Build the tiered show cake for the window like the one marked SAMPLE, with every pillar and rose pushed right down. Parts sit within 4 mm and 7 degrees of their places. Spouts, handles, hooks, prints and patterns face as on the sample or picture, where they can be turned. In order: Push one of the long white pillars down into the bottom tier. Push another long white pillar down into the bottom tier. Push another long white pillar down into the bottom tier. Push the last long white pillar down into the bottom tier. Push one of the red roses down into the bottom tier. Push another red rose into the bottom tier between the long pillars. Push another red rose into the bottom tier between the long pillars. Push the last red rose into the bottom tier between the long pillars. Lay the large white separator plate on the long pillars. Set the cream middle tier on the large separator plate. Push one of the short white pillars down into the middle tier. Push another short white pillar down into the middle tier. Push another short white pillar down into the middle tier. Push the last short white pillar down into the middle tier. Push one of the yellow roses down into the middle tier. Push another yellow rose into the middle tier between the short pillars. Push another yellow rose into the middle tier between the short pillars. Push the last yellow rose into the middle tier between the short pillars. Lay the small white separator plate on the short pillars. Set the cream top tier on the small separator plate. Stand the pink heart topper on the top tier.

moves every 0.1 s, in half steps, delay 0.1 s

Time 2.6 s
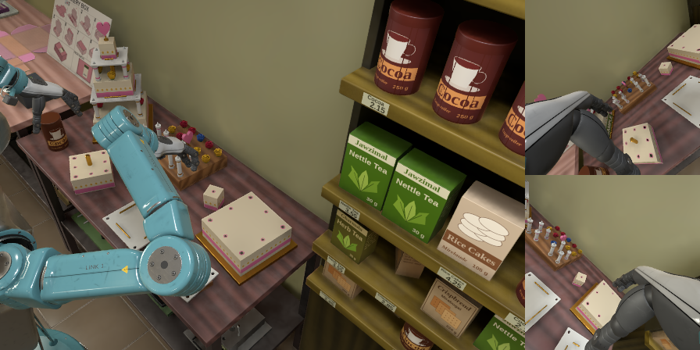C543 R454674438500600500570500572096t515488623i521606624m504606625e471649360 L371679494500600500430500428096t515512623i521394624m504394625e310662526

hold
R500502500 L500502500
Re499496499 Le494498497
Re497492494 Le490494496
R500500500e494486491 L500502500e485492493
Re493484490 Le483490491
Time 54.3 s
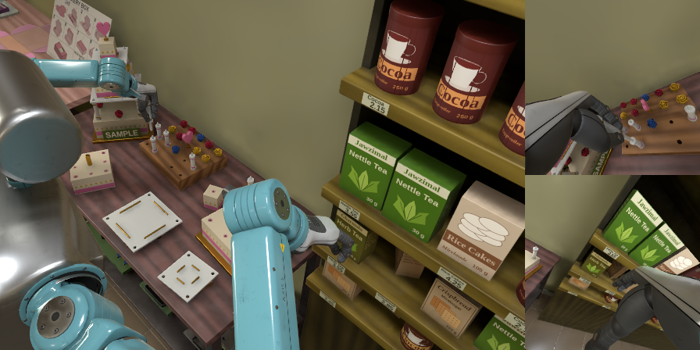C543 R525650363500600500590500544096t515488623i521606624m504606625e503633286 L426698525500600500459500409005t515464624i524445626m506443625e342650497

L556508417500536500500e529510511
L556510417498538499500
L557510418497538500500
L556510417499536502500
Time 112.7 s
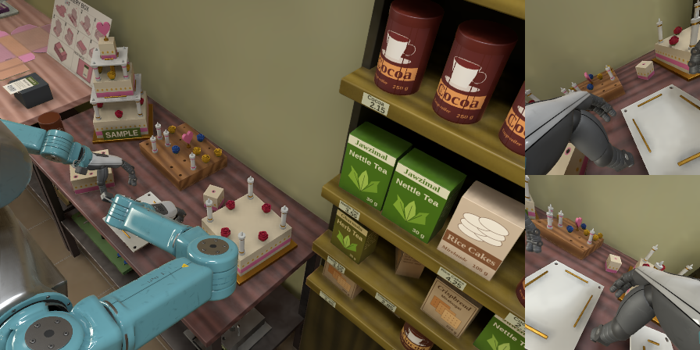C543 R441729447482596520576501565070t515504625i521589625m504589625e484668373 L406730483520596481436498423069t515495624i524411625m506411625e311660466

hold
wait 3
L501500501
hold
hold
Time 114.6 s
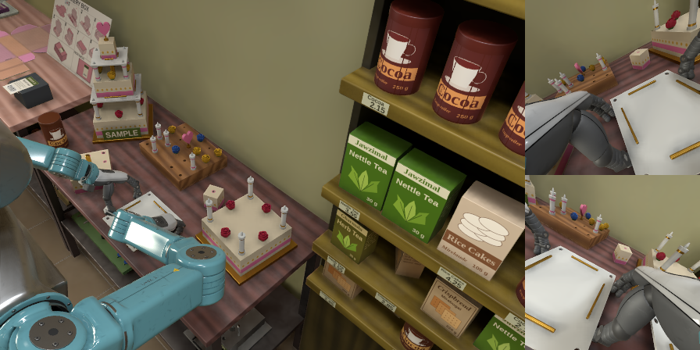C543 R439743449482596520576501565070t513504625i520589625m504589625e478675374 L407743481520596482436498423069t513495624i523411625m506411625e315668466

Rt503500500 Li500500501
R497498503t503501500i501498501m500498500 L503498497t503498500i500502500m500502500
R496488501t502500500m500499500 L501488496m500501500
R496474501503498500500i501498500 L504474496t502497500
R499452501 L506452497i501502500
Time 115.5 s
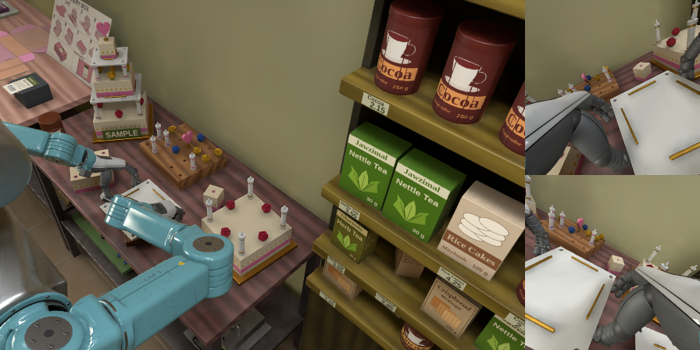C543 R440728449482596521576500565069t513504624i520588625m504588625e482668374 L409728481520596482437499423067t512494624i523412625m506412625e313662467

R534410494e534448486 L541410490500502500500
R545416492499500501500e540450478 L554416489
R555424490499502501500e541454470 L565424486499504499500
R567432487e543458461 L576432483499504499500
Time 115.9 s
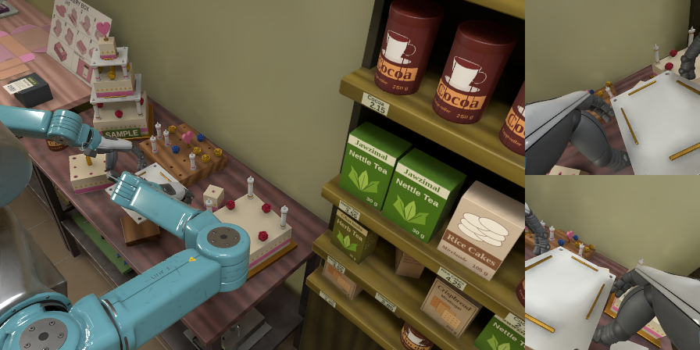C543 R449710448482596520577501564069t513504624i520588625m504588625e489658371 L418710480520596482436499423066t512494624i523412625m506413625e317660470

R575442485501502501500e544464453 L583440482
R582452483e544470448 L592452482500504500500e598512524
R588462483500502500500e538476445 L598462482e605508520
R591468483e534480444 L602470481500504500500
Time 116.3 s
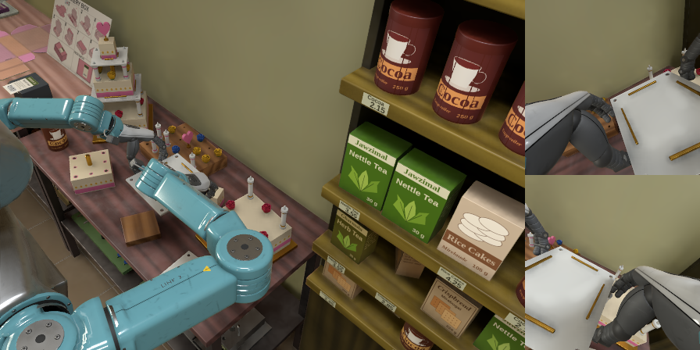C543 R468699444482596521578501562069t513504624i520588625m504588625e501649359 L438699476519596481434498424066t512494624i523412625m506413625e340663476

R593476483500502500500e533486442 L602476478499504499500
R595480482e528488444 L603480479500504497500
R595482482503502500500e524490445 L605480481501504499500
R595480482503502500500 L603480479501504499500
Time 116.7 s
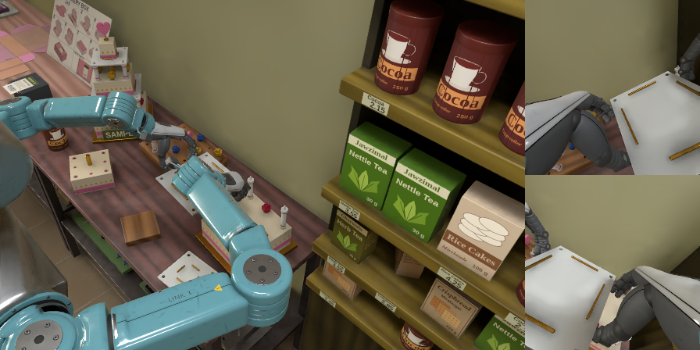C543 R486695440483596521579501561069t513504624i520588625m504588625e505647350 L456695473519596480433498426066t512494624i523412625m506413625e356664476

R593484483500502500500 L602486478500504500500
R588500483500502500500 L598502479499504499500
R578520485 L589518482500504497500
R555540490501502499500 L565540486
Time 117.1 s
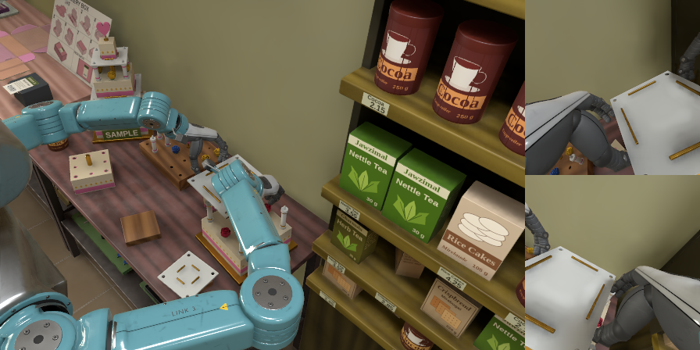C543 R505694436483596521581501559069t513504624i520588625m504588625e509646340 L476695470518596479431497427066t512494624i523412625m506413625e377663472

R533552496e501520493 L540552489
R511546500 L518548493
R501532501 L509532494
R499516501 L504514496
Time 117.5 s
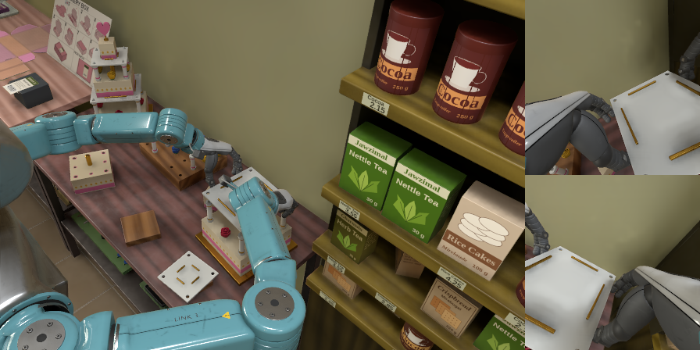C543 R512704435484596522581500558069t513504624i520588625m504588625e510650337 L483704469519596480431498428066t512494624i523412625m506413625e384667467

hold
L501500496500502500500
hold
hold
R494504503 L503504497499502499500
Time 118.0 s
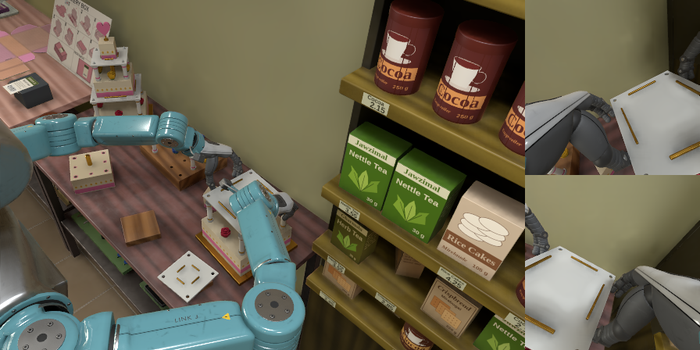C543 R512706435484596522581500558069t513504624i520588625m504588625e509652337 L483706469518596480431498428066t512494624i523412625m506413625e384668467

R493510501499500501500 L503512497
R494514503 L503516497497502500500
R494514503 L503516497e500500500
R496514501 L503514494499502499500
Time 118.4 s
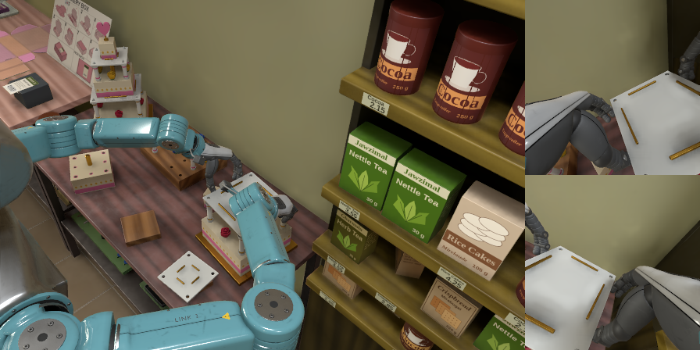C543 R512708435484596521582501558069t513504624i520588625m504588625e509653338 L483708469518596479430497428066t512494624i523412625m506413625e384669466

R496512501 L503512494
hold
hold
R496500504 L501500496
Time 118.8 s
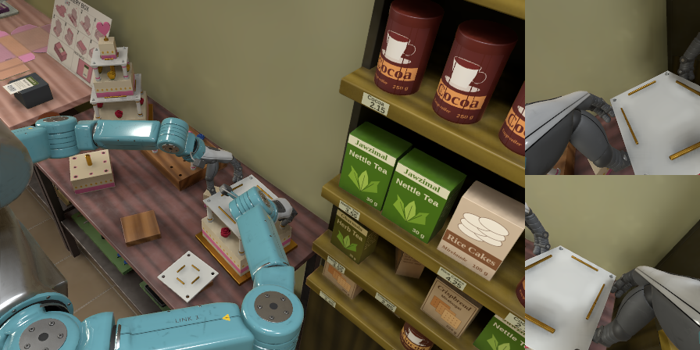C543 R512710435484596521582501558069t513504624i520588625m504588625e509654338 L483711469519596479430498428066t512494624i523412625m506413625e384670466

hold
R496500501i501499500 L501500499
R501498496i501500500m500501500 L497500503t503501501i501500501m500498500
R507496490t502498500i501503500m500504500 L491498508t503504501i501497501m500496500
R510484487t502496500i501505500m500505500 L489484511t502506500i500495500m500494500
R510470487i500505500 L490470513t501505500
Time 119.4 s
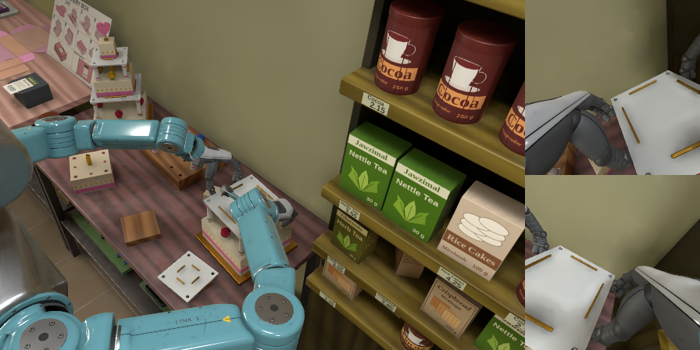C543 R513710434483596521581501558069t514504624i521588625m504589625e509654337 L483711470519596479430498429068t514495624i524411626m506411625e383670467

R504462493 L496460507
R503462497t500499500m500501500 L497460503i500499500
R500474500 L500474500
hold
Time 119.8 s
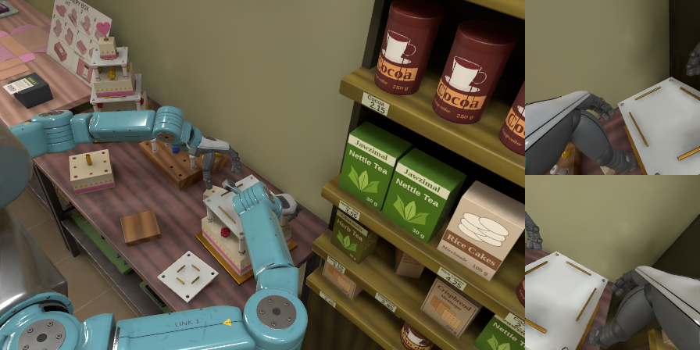C543 R514702432483596521581501558077t515500624i521593625m504593625e510651334 L481702471519596479430498429078t515500624i523407625m506407625e382666469

hold
hold
Le501508496
Le506530486
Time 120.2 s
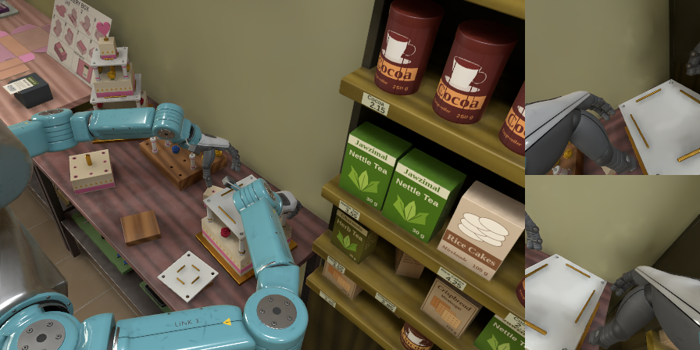C543 R514702432483596521581501558078t515500624i521593625m504593625e510650334 L481702471519596479430498429078t515500624i523407625m506407625e382666469

Le510548476
Le513554470
Re500492500 Le516550465
Le517548460
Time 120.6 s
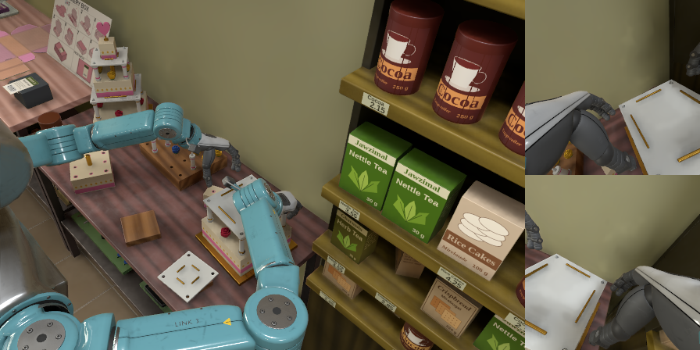C543 R514702432483596521581501558078t515500624i521593625m504593625e510650334 L481702471519596478430498429078t515500624i523407625m506407625e385677462

Le520544458
Le523542455
L501500499e526538452
Le523528458
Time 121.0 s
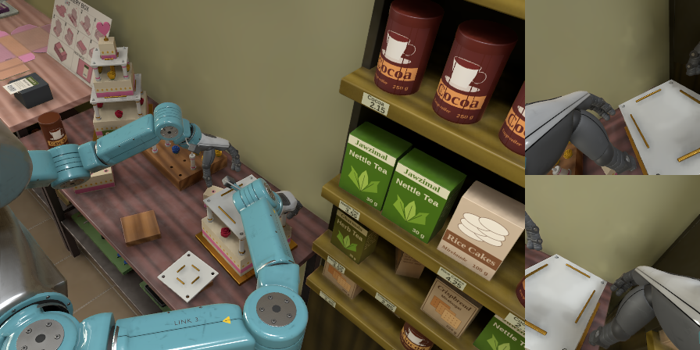C543 R514702432483596521581501558078t515500624i521593625m504593625e510649335 L481702471519596478430498429078t515500624i523407625m506407625e388684455

L499500499
hold
hold
hold
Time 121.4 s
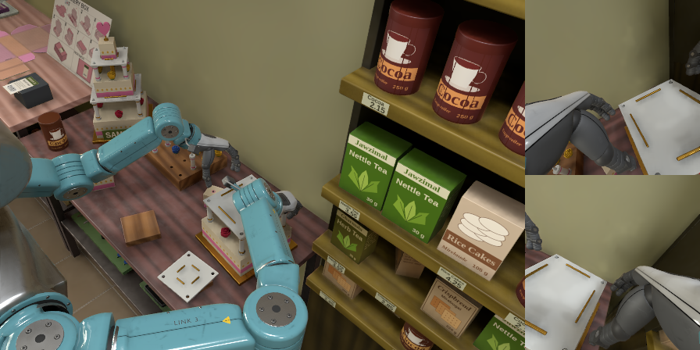C543 R514702432483596521581501558078t515500624i521593625m504593625e510649335 L481702471519596479430498429078t515500624i524407625m506407625e391688450

hold
L486500506501498501500t500495500i500506500m500506500
L469504514501496501500t500489500i500511500m500511500e469502525
L442508524501492504500t500488500i500512500m500512500e445504538
L421510531503490506500t500489500i500512500m500512500e433512532
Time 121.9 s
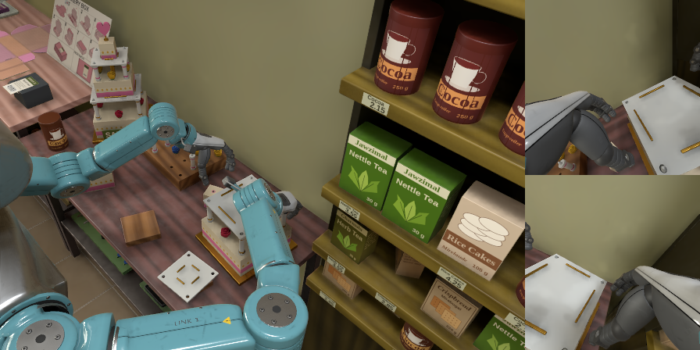C543 R514702432483596521581501558078t515500624i521593625m504593625e510650334 L477703473518596480431498427064t515494625i523414625m506414625e388688452

L409510534503490506500t500490500i500512500m500512500
L404510536504490507500t500490500i500510500m500510500
L402510538504488507500t500491500i500505500m500505500
L402510538504488507500t500501500i500501500m500501500
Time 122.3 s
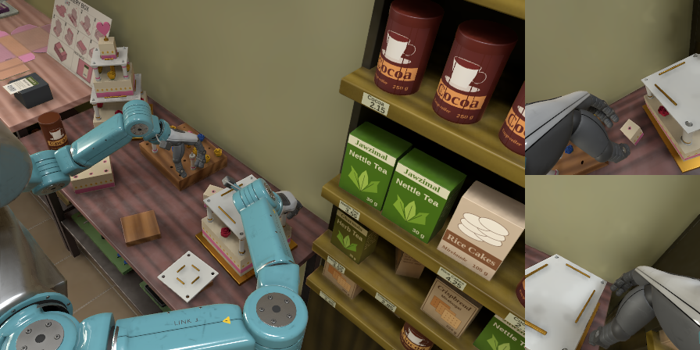C543 R514702432483596521581501558078t515500624i521593625m504593625e510649334 L457705481516598484438497422039t515481625i523428625m506428625e373692458

L404510536504488507500t500501500i500502500m500502500
L404510536504488507500t500498500m500501500
L402510538504488507500t500498500i500501500
L402510538504488507500t500497500
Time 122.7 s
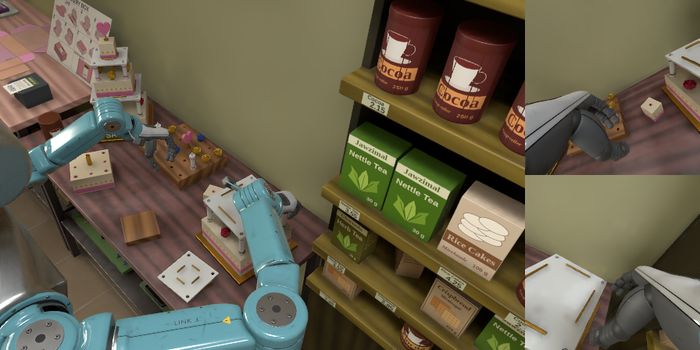C543 R514702432483596521581501558078t515500624i521593625m504593625e510649334 L436707489513599489445498416035t515480625i523430625m506429625e356694460

L404510539504488507500i500501500m500501500
L404512539504488507500t500498500i501500500
L404512536504488507500e417482498
L404510536504488507500
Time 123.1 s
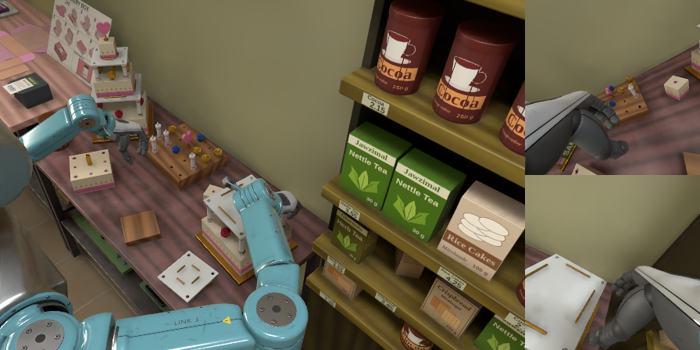C543 R514702432483596521581501558078t515500624i521593625m504593625e510649334 L415709497509599493453498412033t516478625i524430625m506430625e339693460

L402510538504488507500m500499500
L402510538504488507500i499500500
L404510536504488507500
L405512538504488507500
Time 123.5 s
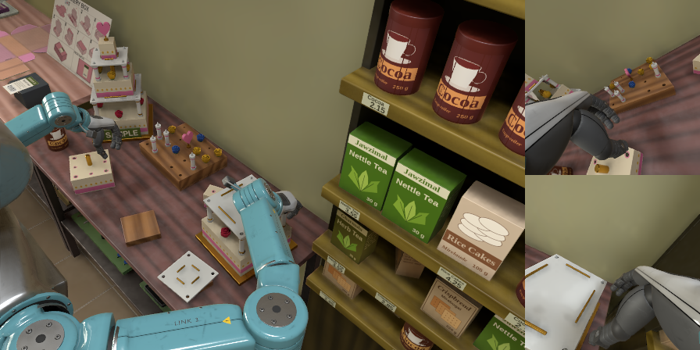C543 R514702432483596521581501558078t515500624i521593625m504593625e510650334 L394711505505600497461499408033t516477625i524430625m506429625e321689457

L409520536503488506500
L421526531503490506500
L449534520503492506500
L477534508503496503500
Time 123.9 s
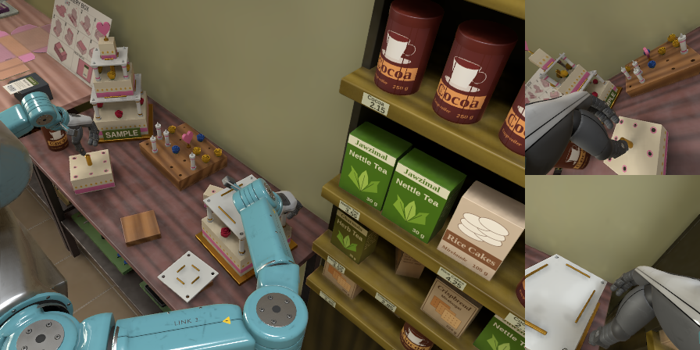C543 R514702432483596521581501558078t515500624i521593625m504593625e510650334 L376716512501600499468500405033t516477625i523430625m506429625e309684452

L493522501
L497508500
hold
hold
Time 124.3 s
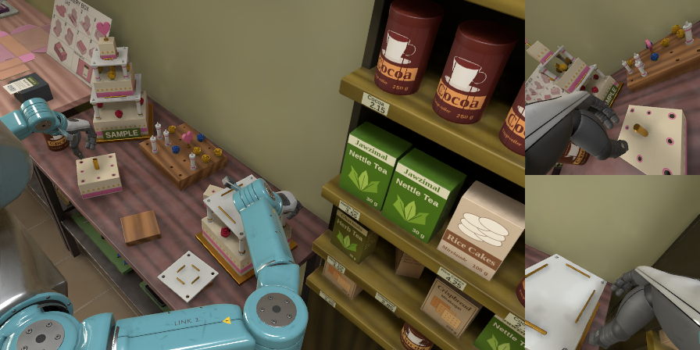C543 R514702432483596521581501558078t515500624i521593625m504593625e510650334 L375720513500600500469500405033t516477625i523430625m506429625e307686450

hold
L513496493500504500500
L528494483500508500500
L545490472500514500500
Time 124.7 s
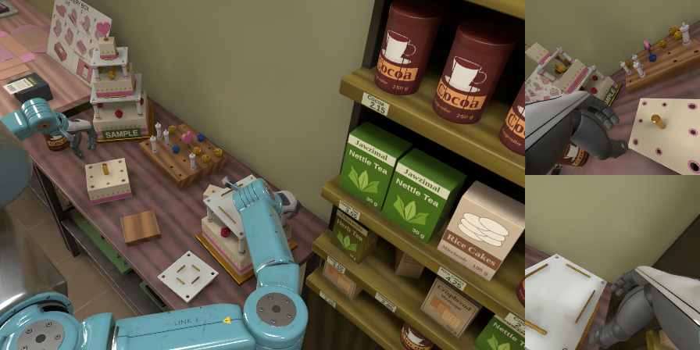C543 R514702432483596521581501558078t515500624i521593625m504593625e510650335 L377719511500600500466500406033t516477625i523430625m506429625e308686450

L555488462500516500500
L545500469500514500500
L530512482500510500500
L513514493
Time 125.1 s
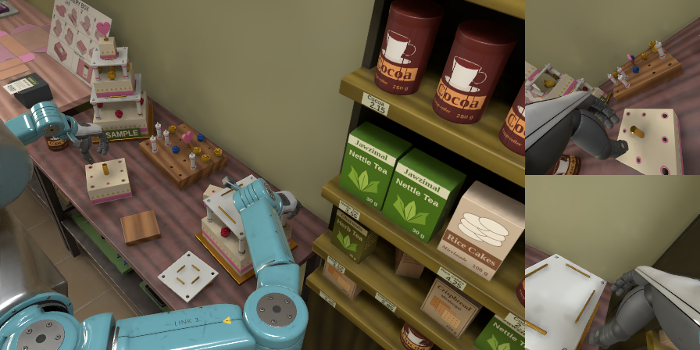C543 R514702432483596521581501558078t515500624i521593625m504593625e510650335 L386719505500600501458500409033t516477625i523430625m506429625e311687452

L503506497
hold
hold
L506492497
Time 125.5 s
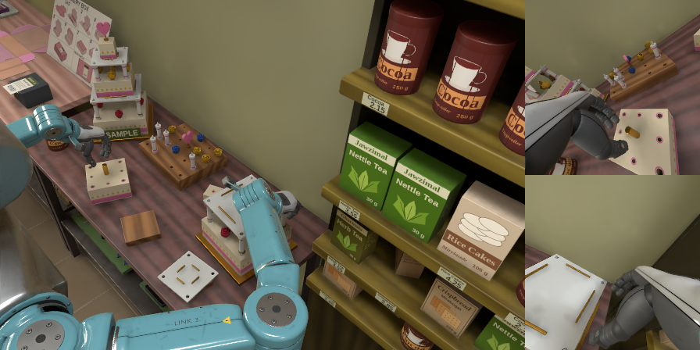C543 R514702432483596521581501558078t515500624i521593625m504593625e510650335 L387720505500600500457500410033t516477625i523430625m506429625e312688452

L510488493
L514496492
L516508490
L511508492
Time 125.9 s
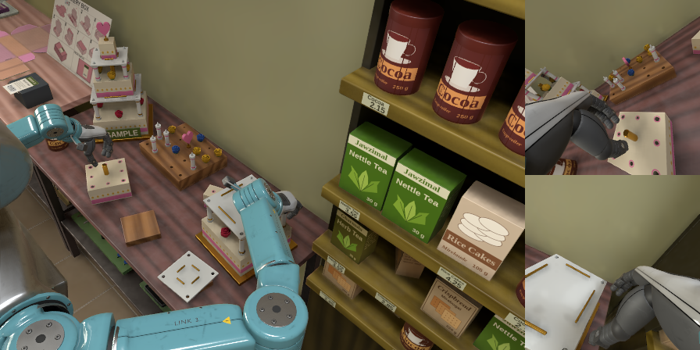C543 R514702432483596521581501558078t515500624i521593625m504593625e510650334 L389719503500600500457500410033t516477625i523430625m506429625e313688452

L504504496
hold
hold
hold
L500516500
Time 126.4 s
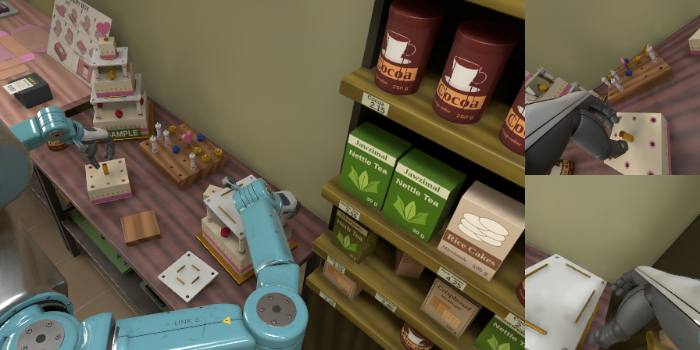C543 R514702432483596521581501558078t515500624i521593625m504593625e510650335 L390720503500600500457500410033t516477625i523430625m506429625e314689452

L500530500
L500538500
L500534500
L499522501
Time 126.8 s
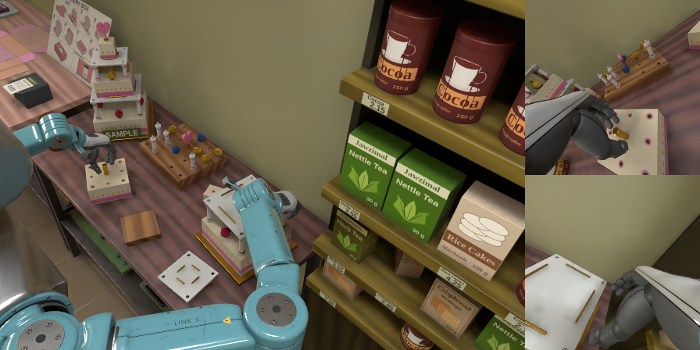C543 R514702432483596521581501558078t515500624i521593625m504593625e510650335 L390726503500600500457500410033t516477625i523430625m506429625e314691451

hold
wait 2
Lt500494500i500505500m500505500
hold
Li500505500m500505500
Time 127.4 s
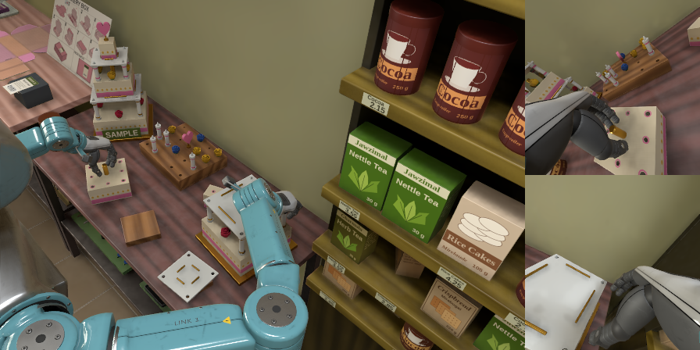C543 R514702432483596521581501558078t515500624i521593625m504593625e510650334 L390728503500600500457500410028t516475625i523432626m506431625e314692450

Lt499495500i500505500m500505500
Lt499495500i500505500m500505500
Li500505500m500505500
Lt500495500i500506500m500505500
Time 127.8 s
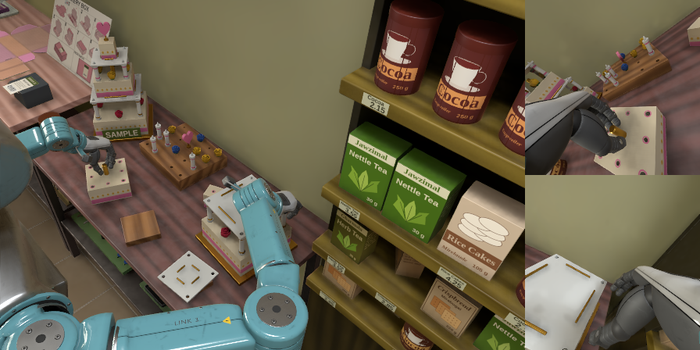C543 R514702432483596521581501558078t515500624i521593625m504593625e510650334 L390728503500600500457500410018t515470625i523437626m506437625e314692450

Lt500495500i500506500m500505500
Lt500495500i500506500m500505500
Lt500499500i500501500m500505500
Li500500499m500506499
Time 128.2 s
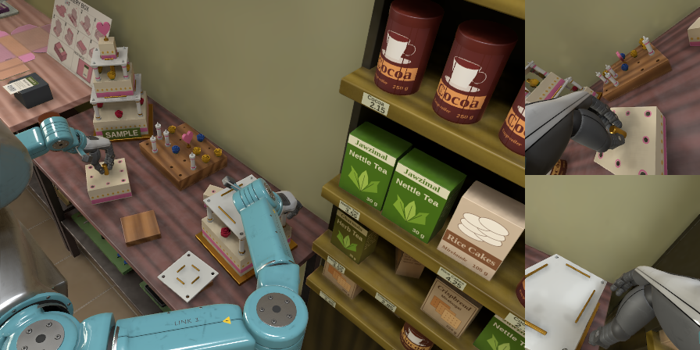C543 R514702432483596521581501558078t515500624i521593625m504593625e510650334 L390727503500600500457500410008t515465625i524442626m506443626e314692450

Lt501491497i499506498m500503498
Lt502483495i498510497m500505497
L500500497t502483494
Lm500506497
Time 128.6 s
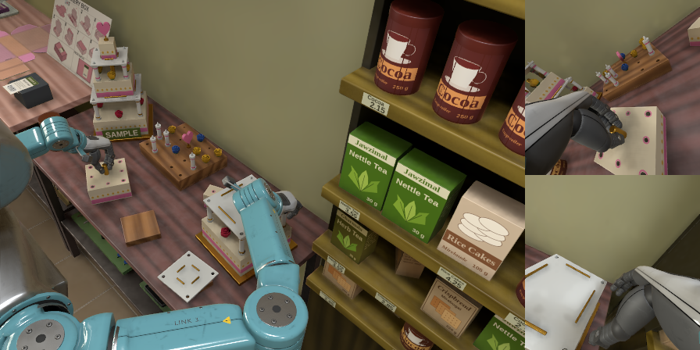C543 R514702432483596521581501558078t515500624i521593625m504593625e510650335 L390728503500600500457500410006t515465625i524443626m506444625e314692450

Lt502485495i498510497
hold
hold
L500492500
L500474500
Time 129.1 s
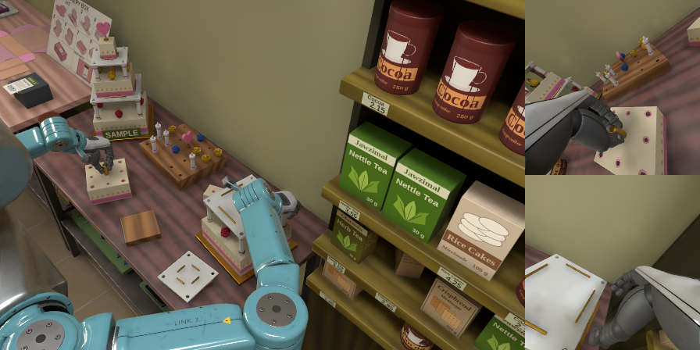C543 R514702432483596521581501558078t515500624i521593625m504593625e510650335 L390727503500600500457500410005t515464625i524443626m507444625e314692450

L503450500500502500500t502484495i498510496
L507430499t502482493m499507496
L513418496500504500500t503480492i497512495m499508495
L518416493500506500500t503479492
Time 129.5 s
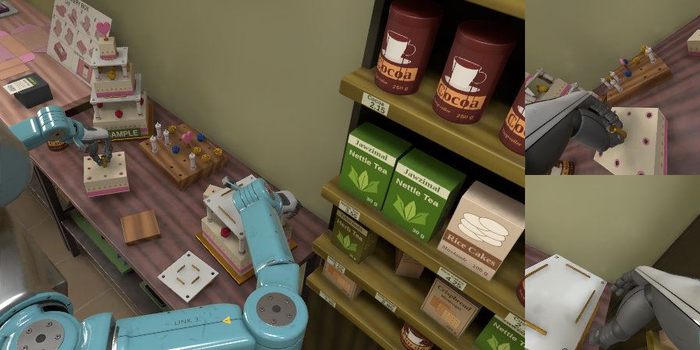C543 R514702432483596521581501558078t515500624i521593625m504593625e510650334 L391717502500600500456500410005t514464625i524443626m506444625e314689453

L527420487500510500500
L540426480500514500500
L551430475500516500500
L564438471499520499500
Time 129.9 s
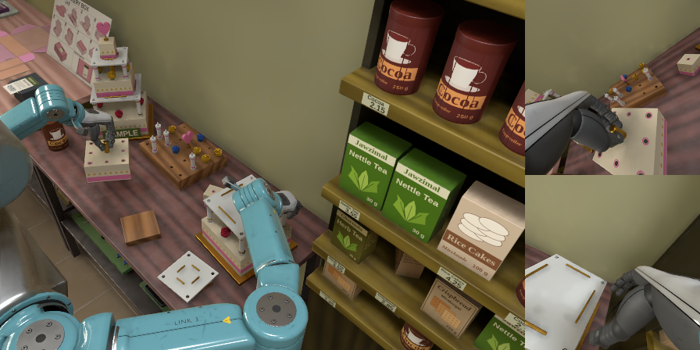C543 R514702432484596521581501558078t515500624i521593625m504593625e510650335 L398701499500600500449500414005t514463624i524443626m506444625e320685460

L572450468499524499500
L579460463500526500500
L585468458500526500500
L589472456501528499500
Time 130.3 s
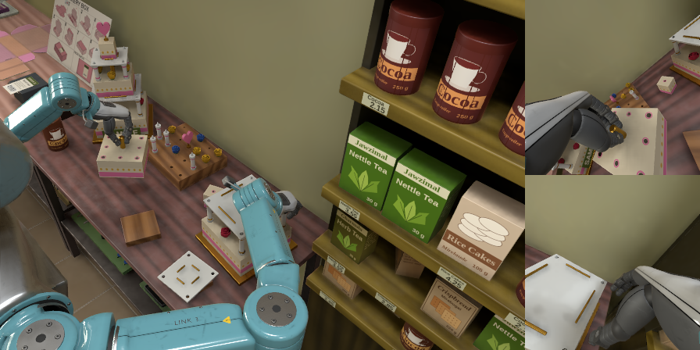C543 R514702432484596521581501558078t515500624i521593625m504593625e510650335 L413692492500600500435500424005t514463624i524443626m506444625e335684466

L591476458501530499500
L591478458499530499500
L589478456499530499500
L589476456501530499500
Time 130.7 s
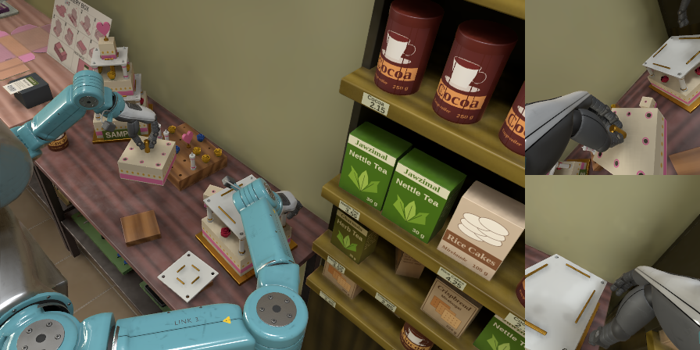C543 R514702432484596521581501558078t515500624i521593625m504593625e510650335 L435687482500600500418500442005t514463624i524443626m506444625e357682469

L589476456501528499500
L592478456499528499500
L592478456499530499500
L589476456500530500500
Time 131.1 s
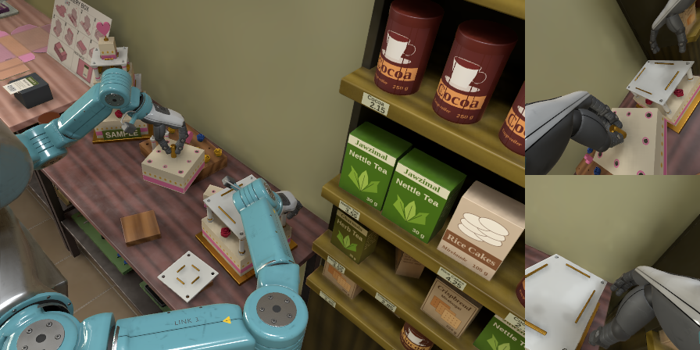C543 R514702432484596521581501558078t515500624i521593625m504593625e510650335 L452683474500600500409500459005t514463624i524443626m506444625e370679468

L589476456501530499500
L589476456500528497500
L589478456500528497500
L589478456501530499500e562446480
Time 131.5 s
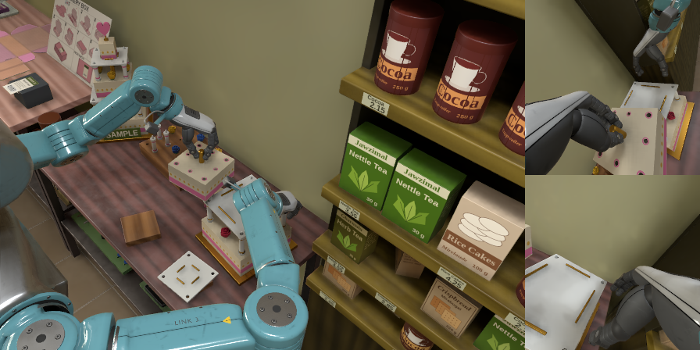C543 R514702432483596521581501558078t515500624i521593625m504593625e510650335 L474678463500600500402500482005t514463624i524443626m506444625e391671462

L589478456501530499500t504481493i498513495m499508497e561440476
L588478458499528499500e565444463
L578494462499526499500e558460456
L562520472501520499500e543480461
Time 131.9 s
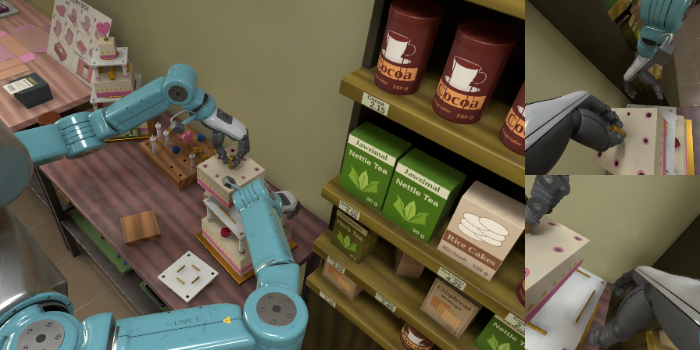C543 R514702432483596521581501558078t515500624i521593625m504593625e510650335 L490675455500600500400500501004t515463624i525443626m505445625e401661457

L541536482501512499500e523500472
L520540492499506499500
L506530497
hold
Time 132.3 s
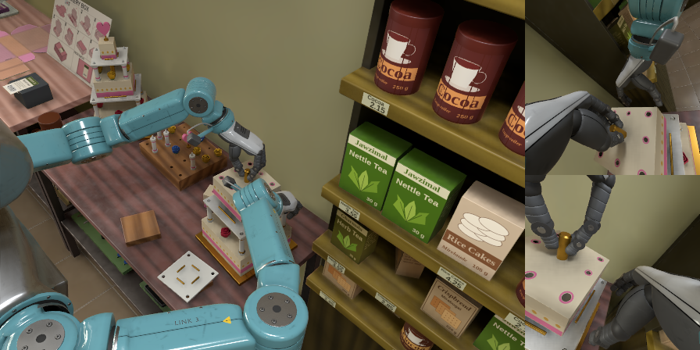C543 R514702432483596521581501558078t515500624i521593625m504593625e510650335 L498684452500600500400500509003t515463624i526443626m505446625e407661451

L499498501501500499500
Li496513495
hold
L499500499
